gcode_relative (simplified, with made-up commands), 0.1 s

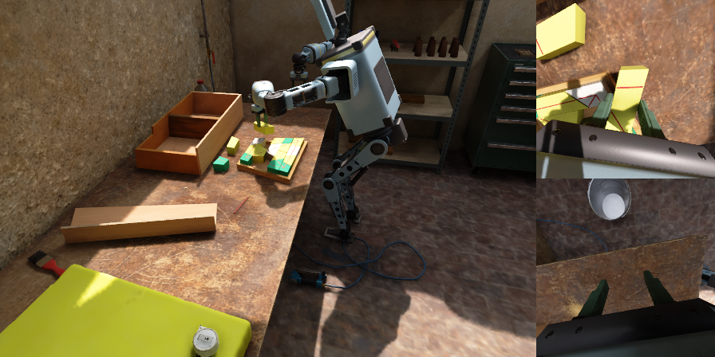R 450 -262 131, 0 0 -100, -98 -21 0, 61. L 466 270 124, 0 -1 -100, -34 -94 1, 43. Base. Camera -366 1921 1007, 36 -74 -56, -91 -42 -3

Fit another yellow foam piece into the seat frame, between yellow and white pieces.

T2 G91 G1 X-10.2 Y11.9 Z0.4 A0.0 B0.1 C-9.3 S42.4
